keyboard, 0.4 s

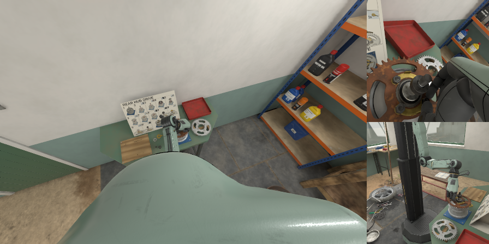R -14 851 460, -7 100 -7, 79 9 61, 1, tips 22 40 129, 25 68 130, 8 53 83, -13 48 75. Base. Head -14 58. Camera 993, 0 84 54, 100 0 0

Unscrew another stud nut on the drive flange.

> w2 q22 x1 middle 0 0 -4 ring 0 1 -3
